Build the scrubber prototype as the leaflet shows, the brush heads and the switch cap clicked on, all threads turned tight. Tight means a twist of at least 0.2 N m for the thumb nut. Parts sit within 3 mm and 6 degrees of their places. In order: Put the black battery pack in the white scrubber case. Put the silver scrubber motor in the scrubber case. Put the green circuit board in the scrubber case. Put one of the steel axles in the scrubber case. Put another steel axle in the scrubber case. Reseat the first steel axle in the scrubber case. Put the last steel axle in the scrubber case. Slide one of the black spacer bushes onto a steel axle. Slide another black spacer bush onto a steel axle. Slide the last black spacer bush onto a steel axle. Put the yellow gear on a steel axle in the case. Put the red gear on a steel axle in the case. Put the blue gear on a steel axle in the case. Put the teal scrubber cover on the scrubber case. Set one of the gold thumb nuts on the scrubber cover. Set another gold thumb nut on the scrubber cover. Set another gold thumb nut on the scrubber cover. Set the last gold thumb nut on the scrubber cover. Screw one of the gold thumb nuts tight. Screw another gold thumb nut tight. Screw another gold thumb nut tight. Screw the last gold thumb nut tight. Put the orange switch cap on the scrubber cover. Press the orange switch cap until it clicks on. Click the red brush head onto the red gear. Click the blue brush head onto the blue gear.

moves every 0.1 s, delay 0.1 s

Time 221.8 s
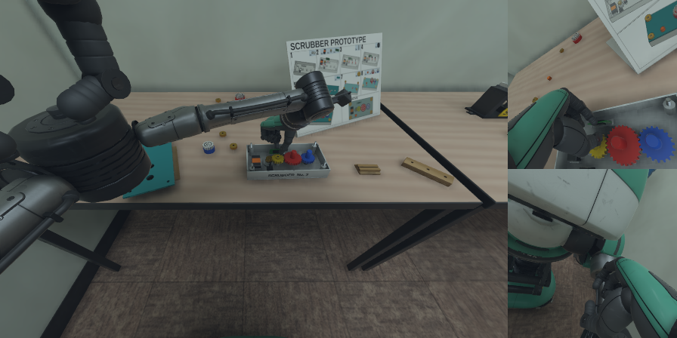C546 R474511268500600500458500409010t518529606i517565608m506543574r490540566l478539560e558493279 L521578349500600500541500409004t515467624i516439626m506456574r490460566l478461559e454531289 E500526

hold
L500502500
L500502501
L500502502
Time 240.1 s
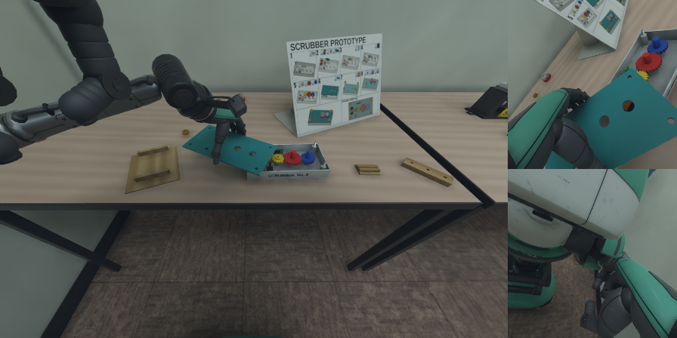C546 R474512268500600500458500409010t518529606i517565608m506543574r490540566l478539560e558493279 L489571342500600500460500408096t515519619i521388620m504389622r487389619l471396602e403531275 E500526

L566499502501476500500e568492530
L562499501501477500500e569495522
L555500501500480500500e566496514
L539503501500486500500
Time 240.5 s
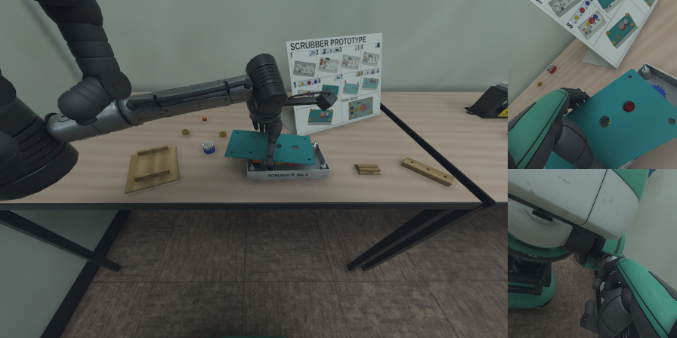C546 R474512268500600500458500409010t518529606i517565608m506543574r490540566l478539560e558493279 L516571343500600500493500400096t515520619i521388621m504389623r488389619l471396602e430528287 E500526

L522509500501492500500
L508510500501496500500
L502506500
L500503500
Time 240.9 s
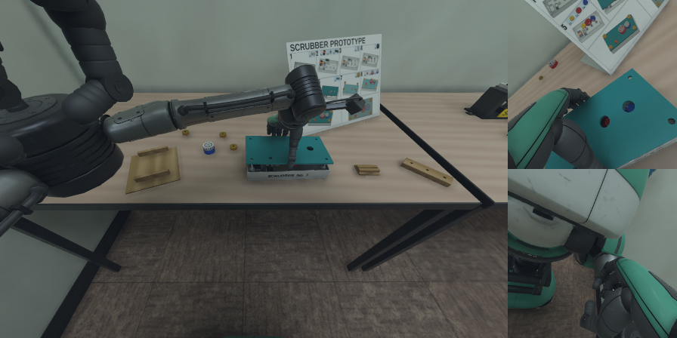C546 R474512268500600500458500409010t518529606i517565608m506543574r490540566l478539560e558494279 L525574343500600500504500400096t515520619i521388621m504389623r488389619l471396602e444529289 E500526

hold
hold
hold
L501500500
hold
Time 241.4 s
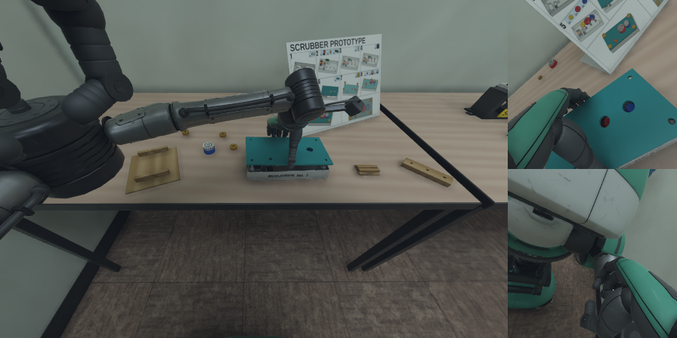C546 R474512268500600500458500409010t518529606i517565608m506543574r490540566l478539560e558494279 L525575343500600500504500400096t515520619i521388621m504389623r488389619l471396602e444529289 E500526

L501499500500501500500
hold
hold
hold
L500501500
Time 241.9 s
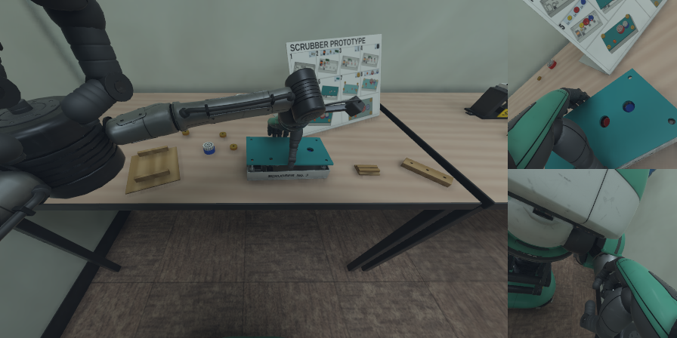C546 R474512268500600500458500409010t518529606i517565608m506543574r490540566l478539560e558494279 L525575343500600500503500400096t515520619i521388621m504389623r488389619l471396602e445530289 E500526

L500502501
L500503500
L500503500
L500503499
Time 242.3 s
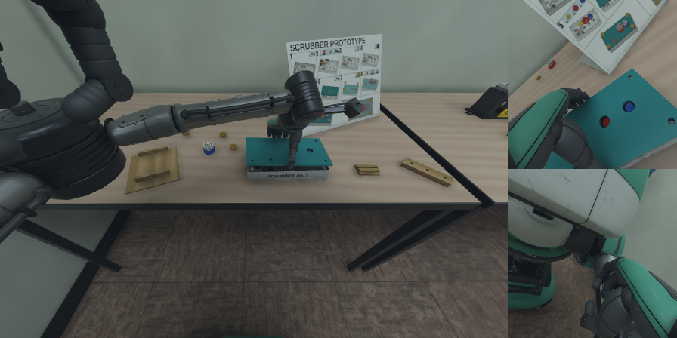C546 R474512268500600500458500409010t518529606i517565608m506543574r490540566l478539560e558493279 L525576344500600500503500400096t515520619i521388621m504389623r488389619l471396602e445530289 E500526

L500503500t499495502i500506502m501505501r499504502
L500503500
L500503500
L500502499r500505502
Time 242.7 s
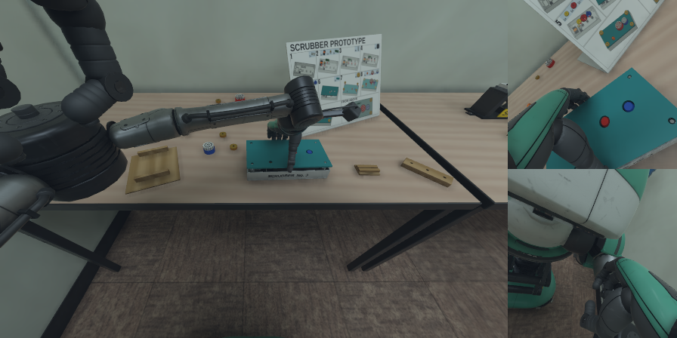C546 R474512268500600500458500409010t518529606i517565608m506543574r490540566l478539560e558494279 L525578344500600500503500400096t515520619i521389621m504390623r487390620l471396602e445531289 E500526

L500502499
L500504499
L500505500r500506502
L500504500
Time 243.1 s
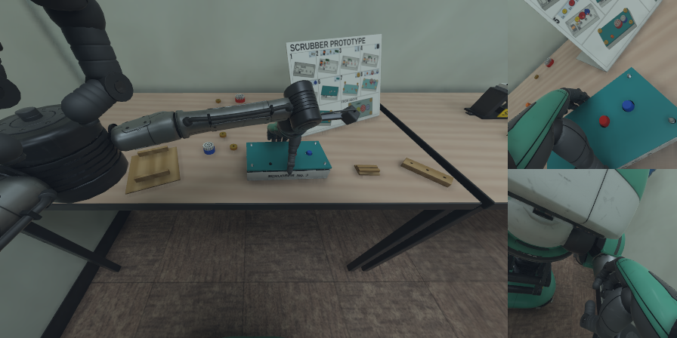C546 R474512268500600500458500409010t518529606i517565608m506543574r490540566l478539560e558494279 L525580344500600500503500400096t516521619i521389621m504390623r487390620l471396602e445532289 E500526

L500503499
hold
L500500499
hold
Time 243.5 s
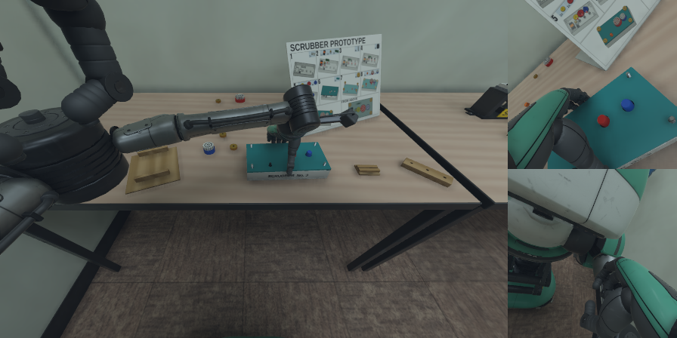C546 R474512268500600500458500409010t518529606i517565608m506543574r490540566l478539560e558494279 L525581344500600500503500400096t516520619i521389621m505390623r487390620l471396602e445533289 E500526

hold
Lt499497501i500502501m500502501r500503501
Lt500499500i500500501m500500501r500500501
Lt500501499i500499499m500499499r500499499
Lt500502499i500499499m500499499r500499499l500498499
Lt500503498i500499498m500498498r500498498l500497498
Lt498503498i500497498m500497498r500497498l500496497
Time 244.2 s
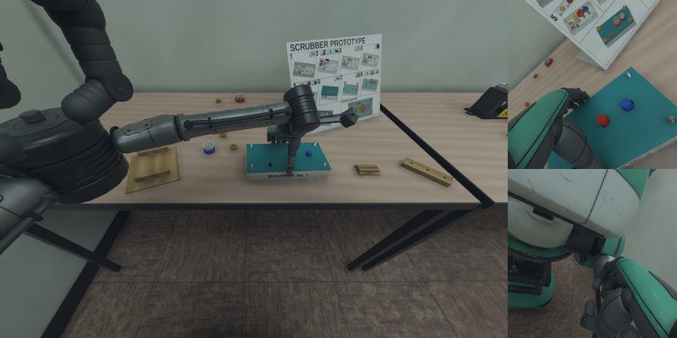C546 R474512268500600500458500409010t518529606i517565608m506543574r490540566l478539560e558494279 L525581344500600500503500400096t516522618i521387620m504387622r487388619l471395602e445533289 E500526

Lt500506496i500493495m500492494r500491494l500490492
Lt498504497r500491494l500490492
Lt500502498r500494495
Lm500498499
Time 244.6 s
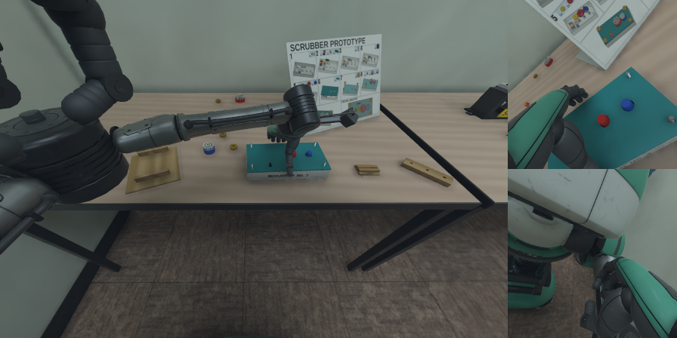C546 R474512268500600500458500409010t518529606i517565608m506543574r490540566l478539560e558494279 L525581344500600500503500400096t515528614i521380615m504380616r487379613l472388597e445533289 E500526

Ll500496496
hold
L499491500l499496496
L497477501e498487501
L485471507500498500500
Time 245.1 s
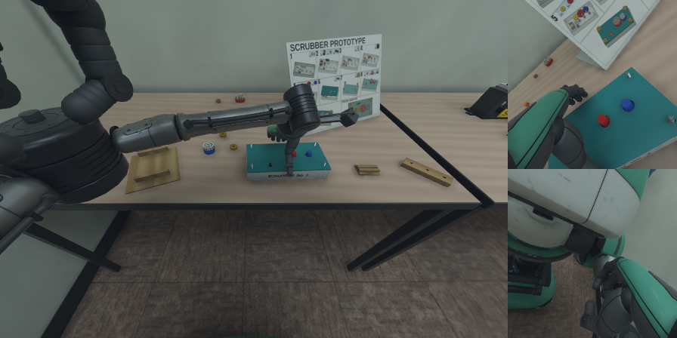C546 R474512268500600500458500409010t518529606i517565608m506543574r490540566l478539560e558494279 L525580344500600500503500400096t515528614i521380615m504379616r487378612l473386595e444532289 E500526

L465478516500495500500l499496497
L449488523500493500500
L443496525499493500500e466498495
L443499525499493500500e467498493
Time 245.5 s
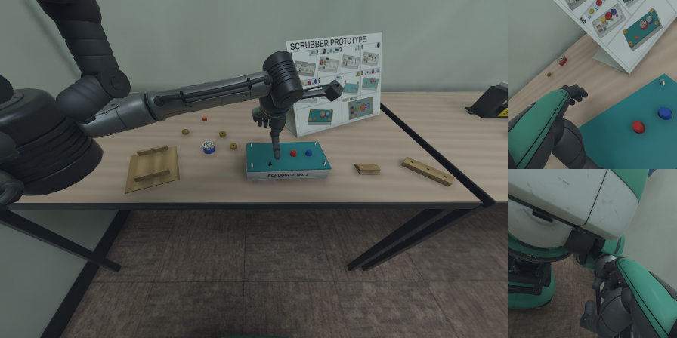C546 R474511268500600500458500409010t518529606i517565608m506543574r490540566l478539560e558493279 L512570349500600500509500400096t515528614i521379615m504379616r487378612l472383592e436528288 E500526

L442499526500492500500e469500492
L442500526500492500500e473501492
L442501526500492500500e476501492
L443500526500493500500e479501492
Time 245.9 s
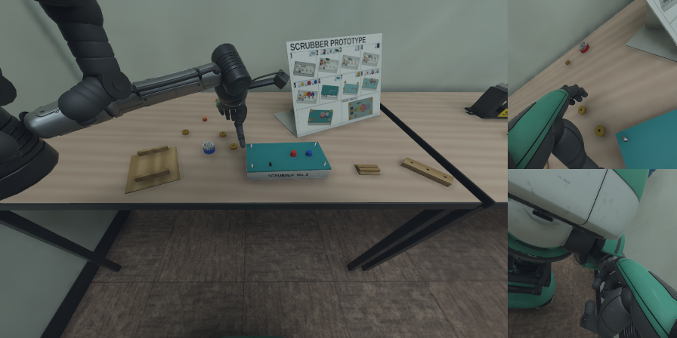C546 R474512268500600500458500409010t518529606i517565608m506543574r490540566l478539560e558493279 L488570361501600500520499402096t515528614i521379615m504379616r487378612l472382591e423528285 E500526

L443500526501493501500e482501493
L442499526501492501500e486500494
L442499526500492500500
L446498525500493500500
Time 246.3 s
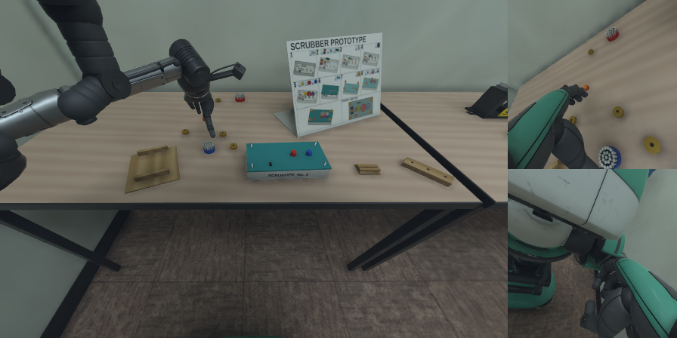C546 R474512268500600500458500409010t518529606i517565608m506543574r490540566l478539560e558493279 L464570372500600500530500405096t515528614i521379615m504379616r487378612l472382591e416528282 E500526

L452499522501494500500
L462499517501495500500
L473500511501496501500
L484499507
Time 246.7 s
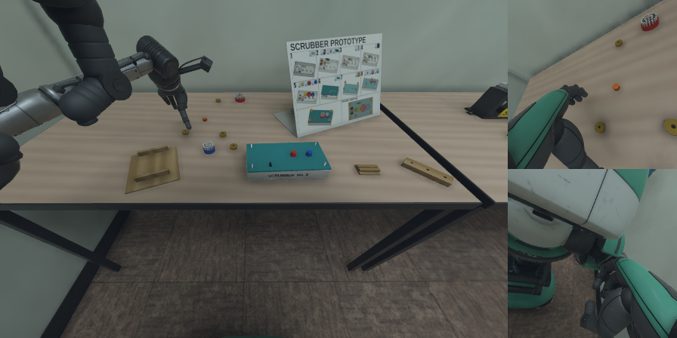C546 R474512268500600500458500409010t518529606i517565608m506543574r490540566l478539560e558493279 L443570381501600499539499408096t515528614i521379615m504379616r487378612l472382591e414529282 E500526

L491499504500498500500
L496499502500499500500
L499500501
L500500500
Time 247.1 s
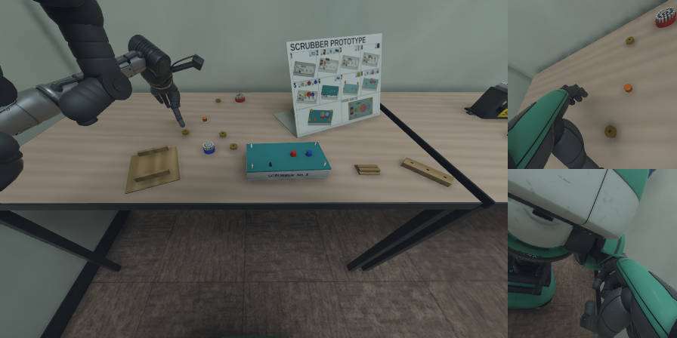C546 R474512268500600500458500409010t518529606i517565608m506543574r490540566l478539560e558493279 L438570383500600500541500409096t515528614i521379615m504379616r487378612l472382591e415529282 E500526

hold
hold
Lt500499501i500500501
Lt500496503i501504504m500502502r500509503l500501501
Lt502492506i502509507m501507505r500541505l501522513
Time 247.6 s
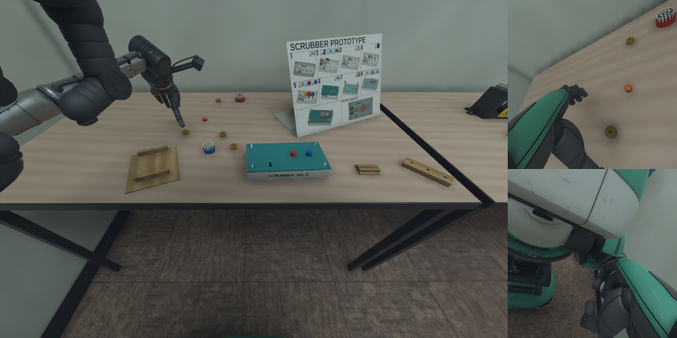C546 R474512268500600500458500409010t518529606i517565608m506543574r490540566l478539560e558493279 L438570383500600500541500409096t515527614i521379615m504379616r487379612l472382591e415529282 E500526

Lt502488507i502513508m502512507r502574480l504557511
Lt502489506i501511506m502512507r503566455l507573482
Lr504533455l506551455
Lt498496501r501507478l503520462
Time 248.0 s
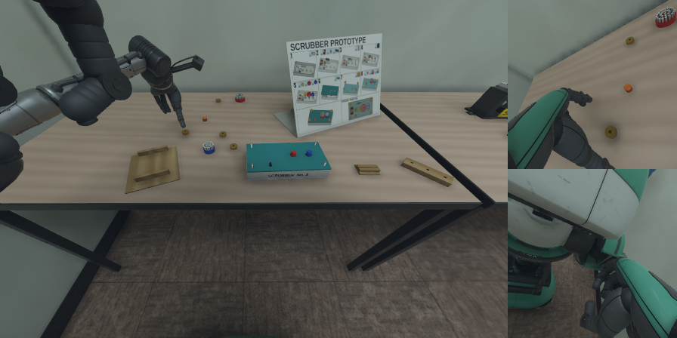C546 R474512268500600500458500409010t518529606i517565608m506543574r490540566l478539560e558493279 L438570383500600500541500409096t517515622i523393624m506391624r490458582l477454590e415529282 E500526

Lr500501495l500501482
Lr500500495l501500495
Ll501500497
Lr500500498
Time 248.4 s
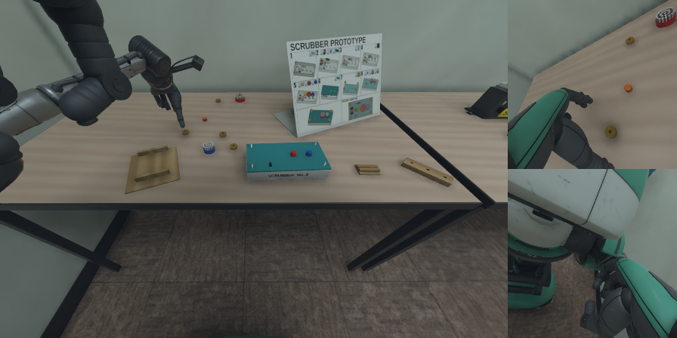C546 R474512268500600500458500409010t518529606i517565608m506543574r490540566l478539560e558493279 L438570383500600500541500409096t515512623i523394624m507393625r490460568l478461560e415529282 E500526

L500502500t500488502i500508501m500505500r500500499
L500509500t500483502i500513501m500511500
L500515499t500483501i500514500m500512500
L500516499t500487500i500512500m500512500e498503499
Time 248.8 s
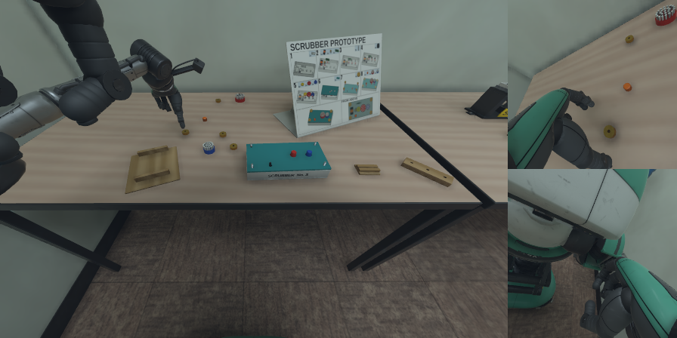C546 R474512268500600500458500409010t518529606i517565608m506543574r490540566l478539560e558493279 L438573383500600500541500409080t515499624i523405625m507402625r490460566l479461559e415530282 E500526

L500514500t500494500i500512500m500512500
L499511500t500494500i500506500m500512500
L500510499i500505500m500505500
L500509499m500505500
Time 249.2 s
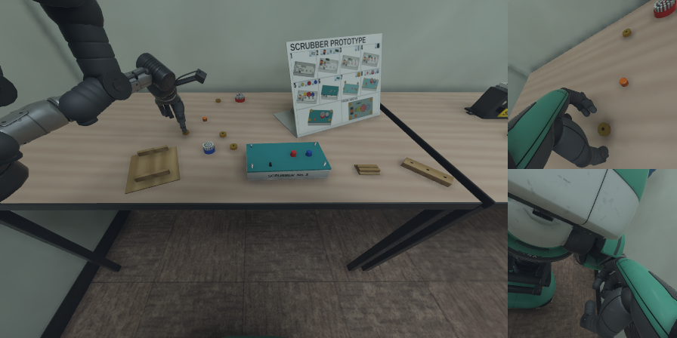C546 R474512268500600500458500409010t518529606i517565608m506543574r490540566l478539560e558493279 L438579383500600500541500409056t515489624i523417625m506417625r490460566l479461559e414531282 E500526

L500507500t500497500i500503500m500501500
L500504500t500499500i500501500m500501500
L500503500m500501500
L500502500
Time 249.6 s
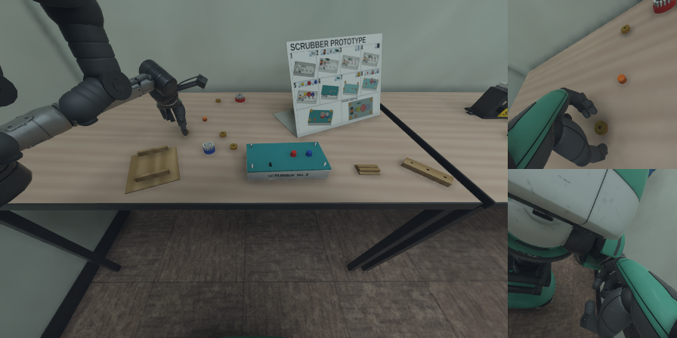C546 R474512268500600500458500409010t518529606i517565608m506543574r490540566l478539560e558493279 L438582383500600500541500409052t515486624i523420625m506418625r490460566l479461559e414533282 E500526

L500502500
hold
hold
hold
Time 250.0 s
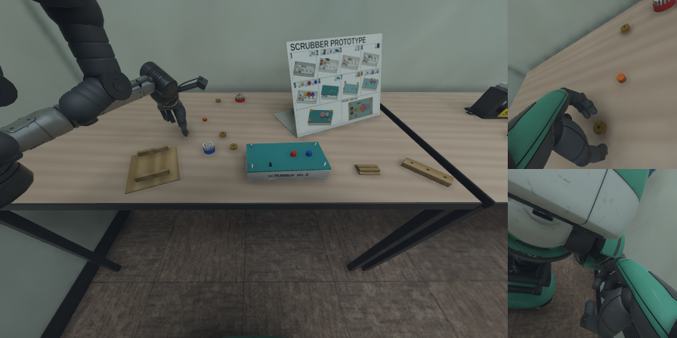C546 R474512268500600500458500409010t518529606i517565608m506543574r490540566l478539560e558493279 L438582384500600500541500409051t515486624i523420625m506419625r490460566l479461559e414533282 E500526

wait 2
L499503501500507500500t500495500i500505500m500505500
L498507503500514500500
L498509503500512500500i500505500m500505500
L500507502500506500500t500496500i500505500m500505500
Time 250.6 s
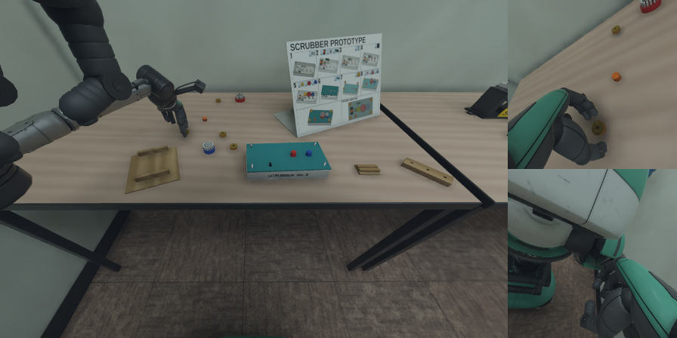C546 R474512268500600500458500409010t518529606i517565608m506543574r490540566l478539560e558493279 L438585384500600500530500405043t515482624i523424625m506424625r490460566l479461559e413534281 E500526

L501504500t500496500i500505500m500505500
Lt500496500i500505500m500505500
Lt500496500i500505500m500505500
L499500500t500496500i500505500m500505500
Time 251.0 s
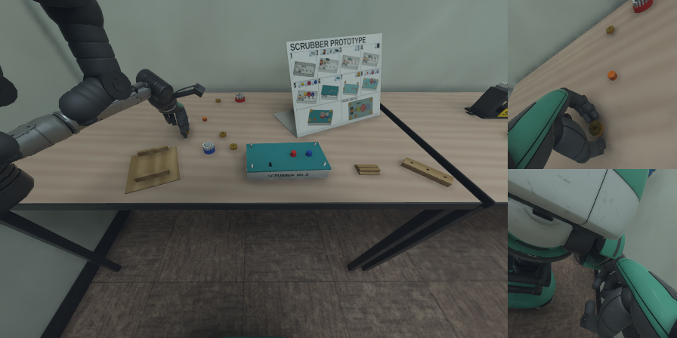C546 R474512268500600500458500409010t518529606i517565608m506543574r490540566l478539560e558493279 L438586384500600500527500404032t515478624i523431625m506430625r490460566l479461559e413535281 E500526

Lt500496500i500505500m500505500
Lt500496500i500505500m500505500
Lt500495500i500505500m500505500
Lt500495500i500505500m500505500
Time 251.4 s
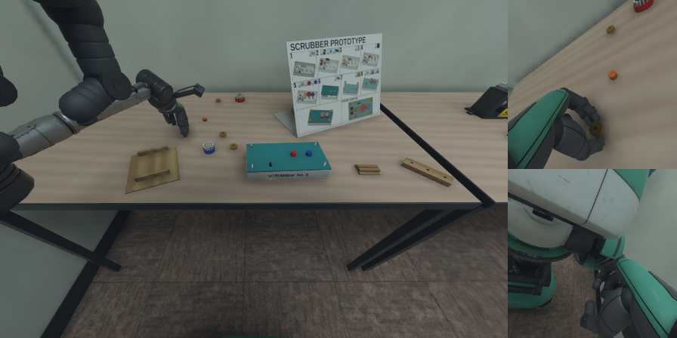C546 R474512268500600500458500409010t518529606i517565608m506543574r490540566l478539560e558493279 L438586385500600500527500404022t515473624i523437626m506436625r490460566l479461559e413535281 E500526

L501497499t500501500i501500500m500505500
L502484498t500501500m500503500
L505469496t500493499i499504499m500501499
L516461487t501488498i499506499m500503498r500500497l500499498e493482497
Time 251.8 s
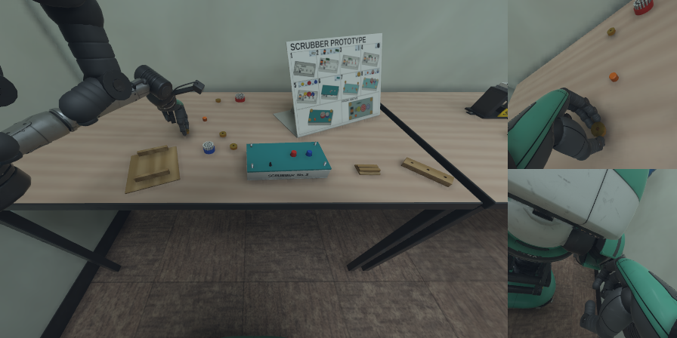C546 R474512268500600500458500409010t518529606i517565608m506543574r490540566l478539560e558493279 L438582384500600500527500404019t515474625i524437626m506441626r490460566l479461559e413535281 E500526

L528462475500498500500t501487497i499507498m500504498l501500497
L539474466500497500500t500499500i500501500m500501500r500500501l500500501
L546488461500497500500t499500501i501502501m500503501
L549496458499497500500l500500502
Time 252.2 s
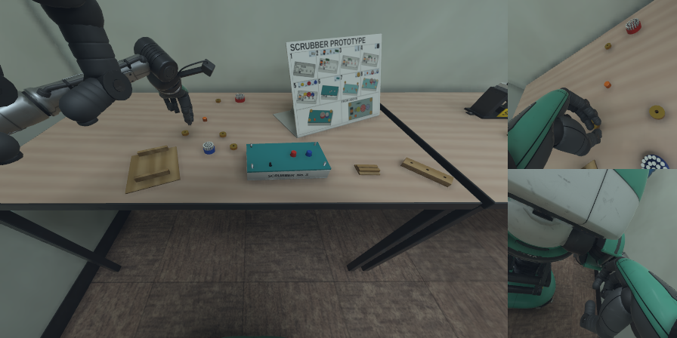C546 R474512268500600500458500409010t518529606i517565608m506543574r490540566l478539560e558493279 L451569373500600501530501404005t516464623i523443625m506443624r490460565l479461558e409529279 E500526

L550497458499496499500t500497501i500504500m500504501e505495503
L550497458499496500500t500496500i500506500m500504500
L549498458499496500500t500495500
L549498458499497500500t500495500m500502500
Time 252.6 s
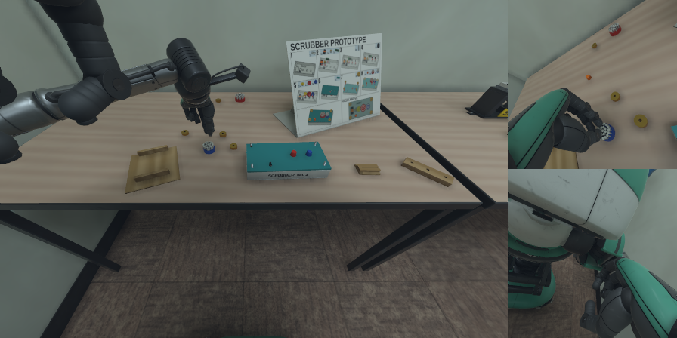C546 R474512268500600500458500409010t518529606i517565608m506543574r490540566l478539560e558493279 L471568356500600501535501406000t515461624i524447626m506448625r490460566l479461559e410527280 E500526

L550498458499497500500t500497499i499503499m500502499e523496511
L549498459499497500500t501493497i498504498m499504498r500500498l500500498e527495511
L545498461499497500500t500495498i499503499r500500497l501500497e529497511
L536498469499497500500t500496499m500502499r500500497e526499509
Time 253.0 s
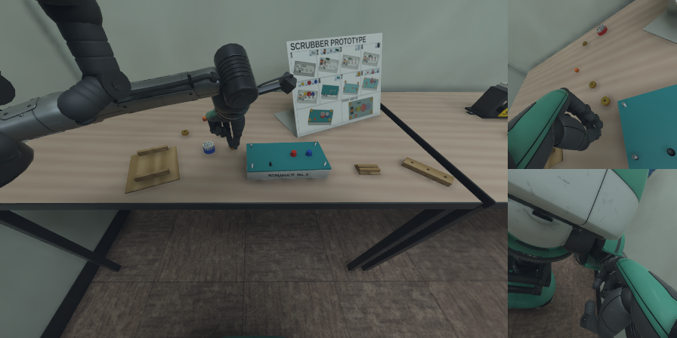C546 R474512268500600500458500409010t518529606i517565608m506543574r490540566l478539560e558494279 L491567339500600501539501408000t515458624i523450625m506450625r490460565l478461558e419526284 E500526

L525499478i500502499r500500497l501499498e520500506
L513499489
Lr500499498l500499499
L500500499
